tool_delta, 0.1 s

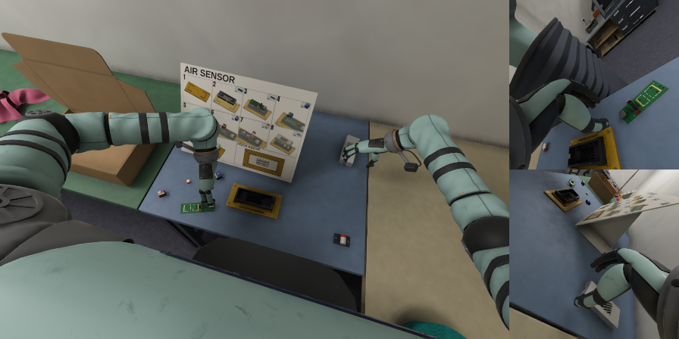R 330 605 383, 0 100 0, -92 0 39, 59, tips 13 4 105, 20 76 106, 5 76 105. L -128 591 266, 5 100 -3, -7 3 100, 30, tips 13 -18 104, 20 -61 105, 5 -61 105. Base. Head 16 59. Camera 682, 0 86 51, 100 0 0

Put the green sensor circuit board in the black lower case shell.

R500500500t500500500i500500500m500500500 L511499512500505498495t501495499i500501500m500502500 B500500500 E500500
